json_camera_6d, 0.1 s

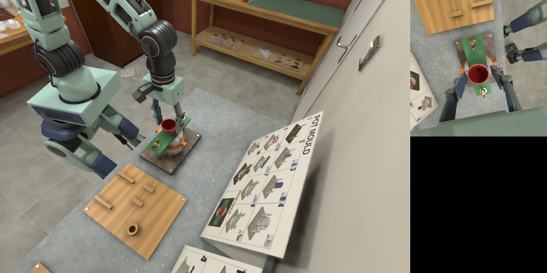R -124 -45 647, -7 61 79, -89 -39 23, 68. Base. Camera 1482, 6 -61 -79
{"arm": {"position": [-0.124, -0.045, 0.647], "rotation": [-0.442, 0.690, -0.573, -0.894, -0.386, 0.225], "gripper": 0.068}, "base": [0.000, 0.000, 0.000]}

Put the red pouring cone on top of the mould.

{"arm": {"position": [-0.123, -0.050, 0.641], "rotation": [-0.442, 0.689, -0.575, -0.895, -0.387, 0.224], "gripper": 0.068}, "base": [0.000, 0.000, 0.000]}
